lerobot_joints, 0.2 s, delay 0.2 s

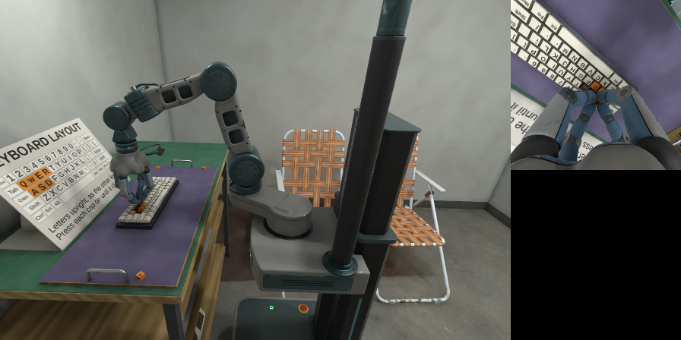R joints 30 -39 8 108 1 64 -77, 547 -31 82, 0 0 -100, 7 100 0, 11, tips 0 -13 158, 16 0 157, 0 17 158, -14 0 158. Torso joints 532. Base. Camera 161 675 529, 1 -90 -43, -100 -2 2
{"j1.pos": 30.4, "j2.pos": -39.4, "j3.pos": 8.4, "j4.pos": 107.7, "j5.pos": 0.6, "j6.pos": 63.7, "j7.pos": -77.3, "grip.pos": 7, "thumb_x.pos": 0.0, "thumb_y.pos": -12.9, "thumb_z.pos": 157.8, "index_x.pos": 15.9, "index_y.pos": 0.0, "index_z.pos": 157.5, "middle_x.pos": 0.0, "middle_y.pos": 16.9, "middle_z.pos": 157.7, "ring_x.pos": -13.9, "ring_y.pos": 0.0, "ring_z.pos": 158.1, "t1.pos": 531.7, "forward.pos": 0.0, "left.pos": 0.0, "turn_left.pos": 0.0}

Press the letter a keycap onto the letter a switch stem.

{"j1.pos": 29.0, "j2.pos": -41.6, "j3.pos": 7.4, "j4.pos": 110.2, "j5.pos": -0.4, "j6.pos": 62.3, "j7.pos": -77.5, "grip.pos": 0, "thumb_x.pos": 0.0, "thumb_y.pos": -10.1, "thumb_z.pos": 156.8, "index_x.pos": 13.6, "index_y.pos": 0.0, "index_z.pos": 157.2, "middle_x.pos": 0.0, "middle_y.pos": 13.2, "middle_z.pos": 156.7, "ring_x.pos": -8.9, "ring_y.pos": 0.0, "ring_z.pos": 156.1, "t1.pos": 531.7, "forward.pos": 0.1, "left.pos": 0.0, "turn_left.pos": 0.0}
